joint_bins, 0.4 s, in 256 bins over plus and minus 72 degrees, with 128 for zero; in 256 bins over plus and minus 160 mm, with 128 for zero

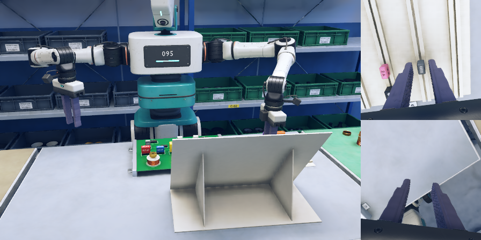R joints 80 88 -69 124 -84 99 80, 330 -390 958, 0 0 -100, -69 -73 0, 40. L joints 105 62 -118 98 -85 74 -56, 461 364 857, 0 1 -100, 100 0 0, 30. Torso joints 339. Base. Camera 1439 -119 1423, -91 12 -40, 14 99 0

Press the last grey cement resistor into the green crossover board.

128 128 128 128 128 128 128 80 127 128 128 127 128 127 127 0 128 128 128 128
